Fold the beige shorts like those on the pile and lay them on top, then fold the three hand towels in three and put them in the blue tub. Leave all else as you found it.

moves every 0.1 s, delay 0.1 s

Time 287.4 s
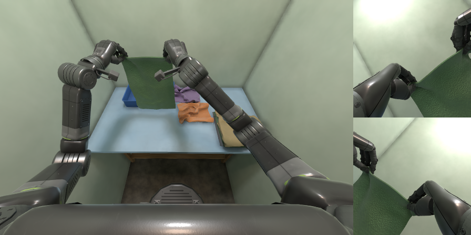C552 R488563380470562572477422558000t515541625i522552626m504552625r488547622l472549609e568595302 L440563380518562576486578439000t514452621i523445626m503445625r487452622l472450609e407609279 E500552

R502525503497500499500 L502525503497500502500
R501525495497500499500 L502524495497500501500
R501523486496500498500 L501523486496500501500
R501523480496500498500 L500523480496500501500
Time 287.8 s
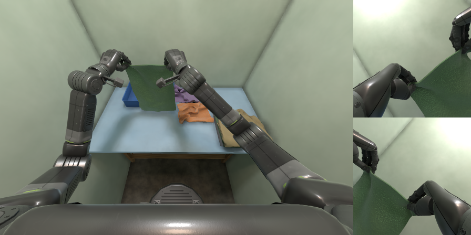C552 R488573380472566570475425561000t515541625i522552626m504552625r488547622l472549609e568599299 L440574380518566573484575436000t514453621i523445626m503445625r487452622l472450609e407611276 E500552

R501521477496500499500 L500521477496500502500
R501522477496500499500e506512489 L501521478496500501500
R501521478496500499500e507510489 L501521478496500501500
R502521479496500498500 L501521479496500501500
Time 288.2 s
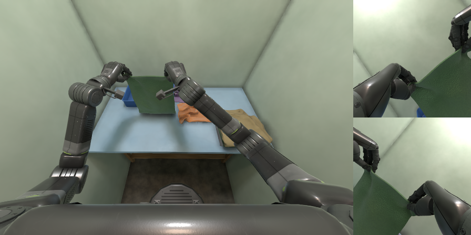C552 R488583372473570566474429565000t515541625i522552626m504552625r488547622l472549609e570604295 L440583372517570569483572432000t514453621i523445626m503445625r487452622l472450609e405615268 E500552

R501520478496500498500 L501520478496500501500
R501520477497500498500 L501520478496500501500
R500520477497500499500 L501520477496500501500
R501520478496500499500 L501520477496500502500
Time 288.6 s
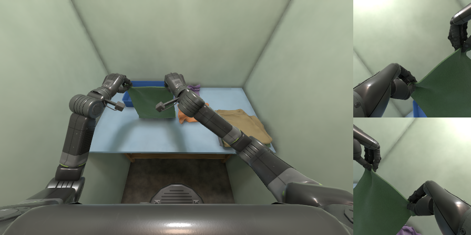C552 R488592363475574563472432568000t515541625i522552626m504552625r488547622l472549609e572609290 L440592364516574566482568429000t514453621i523445626m503445625r487452622l472450609e404619258 E500552

R501520478496500499500 L501520477496500502500
R501520477496500498500 L501520478496500501500
R501520477496500498500 L500520478496500501500
R501520477496500498500 L500520478496500501500
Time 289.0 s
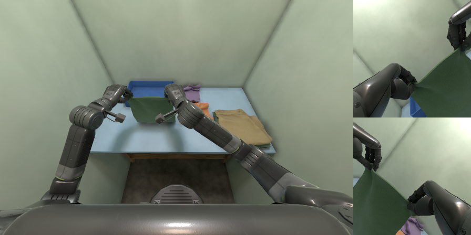C552 R488600355476577559471437572000t515541625i522552626m504552625r488547622l472549609e573614284 L440600355515577562481564425000t514453621i523445626m503445625r487452622l472450609e403621249 E500552

R501520478496500499500e505509487 L501520478496500501500
R501521478496500499500 L501520478495500501500
R502521479496500498500 L501520478495500502500
R501520479496500498500 L501520479495500502500
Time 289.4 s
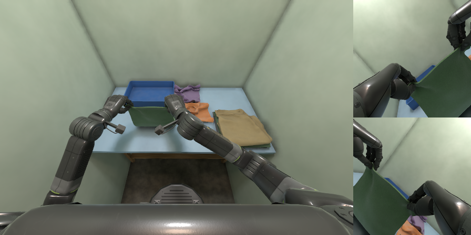C552 R488608346478581555470441575000t515542625i522552626m504552624r488547622l472549609e574617279 L440608346514581557480559422000t514453621i523445626m503445625r487452622l472450609e402622239 E500552

R501520479495500498500 L501521479495500501500
R501521479495500498500 L500521479495500501500
R501521479495500498500 L500520479495500501500
R501521479495500498500 L501520480495500502500
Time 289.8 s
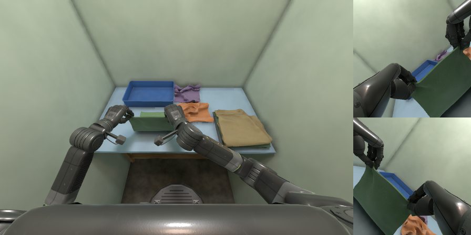C552 R488617338480585550468447578000t515542625i522552626m504552624r488547622l472549609e575621273 L440617338513585552479553418000t514452621i523445626m503445625r487452622l472450609e402622229 E500552

R501518481496500498500e504505489 L501519481496500502500
R501516484496500499500 L501516484496500501500
R501512488497500499500 L500512488497500501500
R501509491497500499500 L500509492497500501500
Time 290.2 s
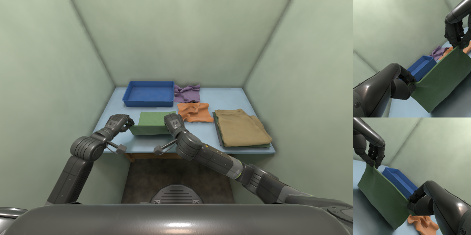C552 R488624331482588545467452581000t515542625i523552626m504552624r488547622l472549609e576623268 L440624331512587547479549415000t514452621i523445626m503445625r487452622l472450609e402621221 E500552

L500505496
R501501499
L501499500
hold
hold
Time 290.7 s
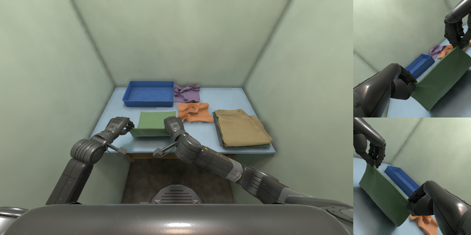C552 R488626328483589543467453582000t515542625i523552626m504552624r488547622l472549609e576624267 L440626329511588546478547414000t514452621i523445626m503445625r487452622l472450609e402621218 E500552

hold
R501504503 L501504503499499500500
R501510506498500499500 L501510505498499500500
R501518509496500499500 L502517508496499501500
R500522512495499498500 L502521511495500501500
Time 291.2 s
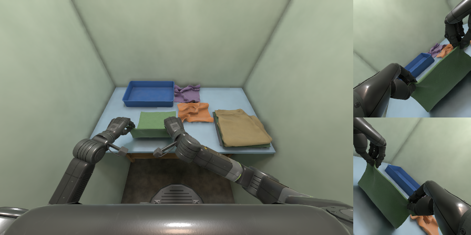C552 R488629330483589542466455583000t515542625i523552626m504552624r488547622l472549609e576624267 L440629330511589544479545413000t514452621i523445626m503445625r487452622l472450609e403621219 E500552

R500525513495499498500 L502524512494500502500
R500525514494500498500 L501525513493500502500
R500525514493500498500e497497508 L501525513492500502500
R500524514492500497500e496496511 L501524514492500502500
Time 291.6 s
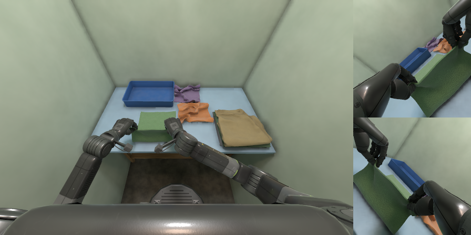C552 R488639334486593535465462586000t515542625i523552626m504552624r488547622l472549609e575624268 L440639334509593536478537410000t514452621i523445626m503445625r487452622l472450609e404623224 E500552

R501523514492500497500e495495511 L501523514492500502500
R501523515492500497500e493496511 L501523515492500502500
R501523516492500497500e493496511 L501523516492500502500
R500522516492500497500e491495512 L501522516492500502500
